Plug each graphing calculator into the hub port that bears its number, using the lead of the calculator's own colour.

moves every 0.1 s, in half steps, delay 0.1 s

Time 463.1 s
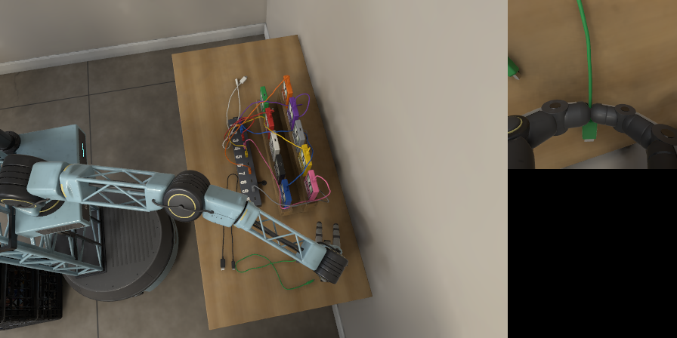C569 R565843295515597518508481598000t500486657i530621660m500507660r470620661e452749327

R472452494
R455420492
R439406490e482394558
R431398493500504500500e472388568
R428400499499510499500
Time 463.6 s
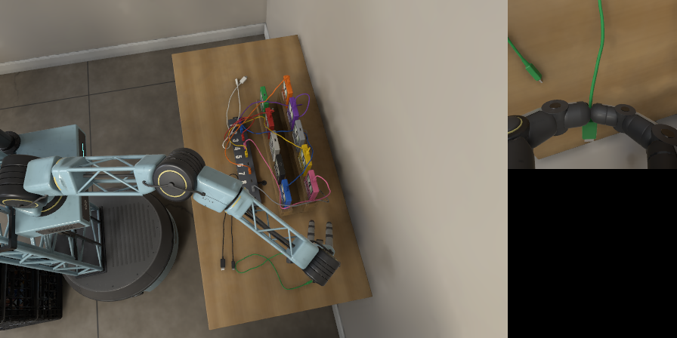C569 R554826293516597518509480598000t500486657i530621661m500507660r470620661e449730337

R429414503500520494500
R431428507500528492500
R434436513501534487500
R432440520504540484500
R428446521507542482500
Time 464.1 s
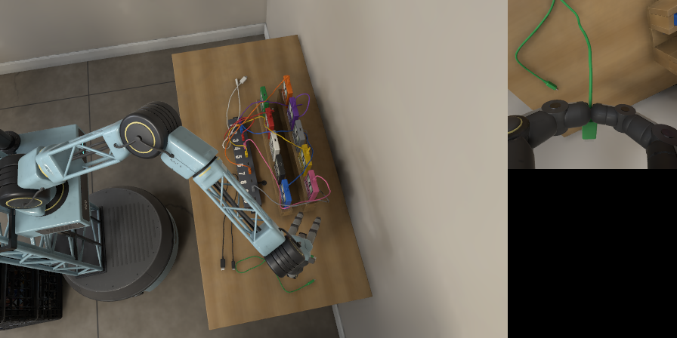C569 R536805295530594514530477593000t500486657i530621661m500507660r470620661e437699354

R424454528510544479500
R419460535516548476500
R424468542524548476500
R428476547528546477500
R435482548533544479500
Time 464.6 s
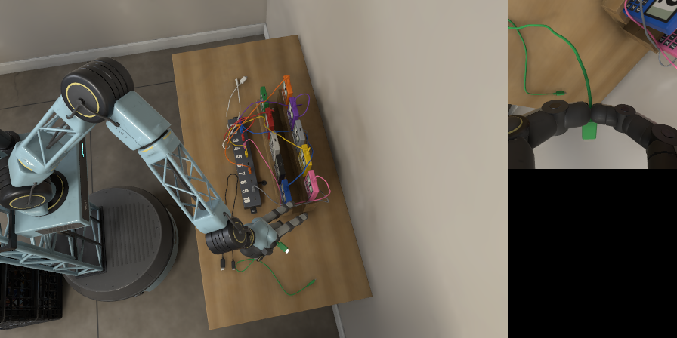C569 R516794304556583509558453567000t500486657i530621661m500507660r470620661e414672364

R443484554537542480500
R451486558542542480500
R455490565548544483500e455470508
R458492571552546484500
R463494576555546484500
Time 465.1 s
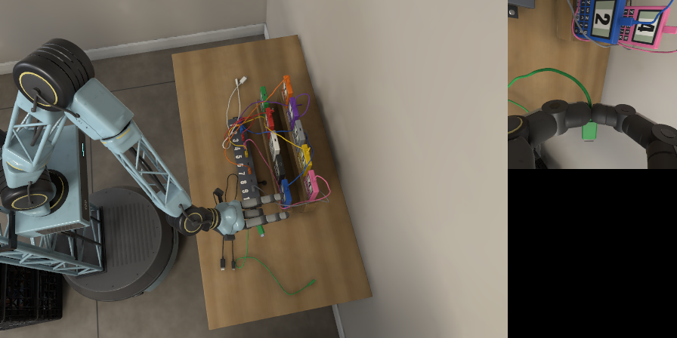C569 R502790320574566511564425515000t500486657i530621661m500507660r470620661e397658365

R469496579558546484500
R473500583559544486500
R477502591559542486500e492506540
R482506595559538486500e499514547
R484512598559534486500
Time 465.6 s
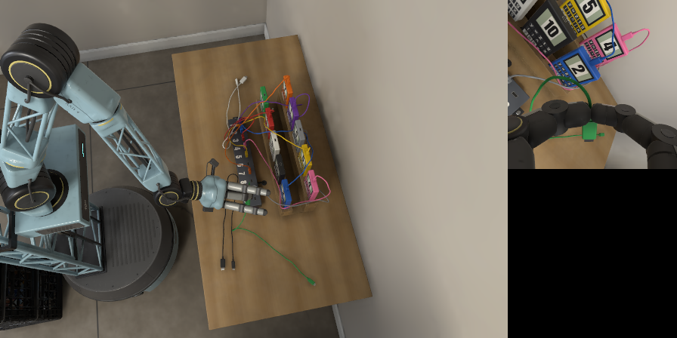C569 R494790343587548509545428448000t500486657i530621661m500507660r470620661e391655371

R489516596561530484500
R492524596564526484500
R492534596564522484500e547556552
R494550591561516484500
R496566586558510484500
